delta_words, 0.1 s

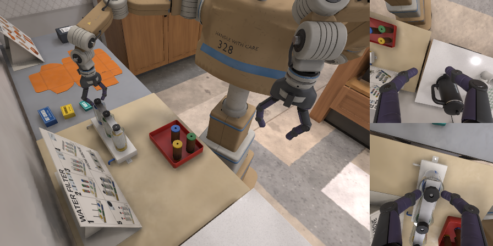R -379 713 812, 0 100 0, 68 0 74, 38, tips 0 -28 146, 0 27 146. L 248 425 394, 0 100 0, 83 0 -56, 54, tips 0 35 146, 0 -35 147. Base. Camera 888, 3 72 69, 100 -4 0

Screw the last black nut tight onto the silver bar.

R right 0 ccw 28t500500500i500500500 L right 0 open 1t500500500i500500500 B500500500
